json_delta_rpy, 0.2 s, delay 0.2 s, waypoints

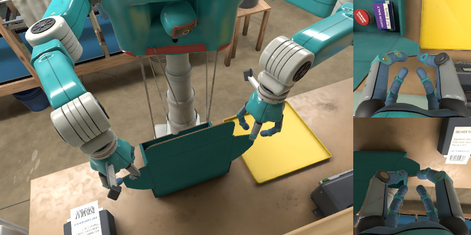R 606 -123 240, -2 7 -100, -46 -88 -5, 28, tips 0 -21 123, 20 0 123, 0 21 123, -20 0 123. L 506 196 237, 2 -7 -100, -89 46 -5, 27, tips 0 21 123, 21 0 123, 0 -20 123, -21 0 123. Base. Camera 838 28 753, -59 -4 -80, 2 100 -7

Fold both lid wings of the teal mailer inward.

{"right": {"position": {"x": -1.0, "y": 0.1, "z": 0.7}, "thumb": {"thumb_x": 0.0, "thumb_y": 0.0, "thumb_z": 0.5}, "index": {"index_x": 0.6, "index_y": 0.0, "index_z": 0.4}, "middle": {"middle_x": 0.0, "middle_y": 0.4, "middle_z": 0.3}, "ring": {"ring_x": -0.6, "ring_y": 0.0, "ring_z": 0.4}}, "left": {"position": {"x": -0.6, "y": -1.0, "z": -0.2}, "rotation": {"roll": 0.1, "pitch": 0.4, "yaw": 0.2}, "thumb": {"thumb_x": 0.0, "thumb_y": 0.2, "thumb_z": 0.1}, "index": {"index_x": 0.4, "index_y": 0.0, "index_z": 0.1}, "middle": {"middle_x": 0.0, "middle_y": -0.4, "middle_z": 0.1}, "ring": {"ring_x": -0.5, "ring_y": 0.0, "ring_z": 0.0}}, "base": {"forward": 0.0, "left": -0.1, "turn_left": 0.1}}
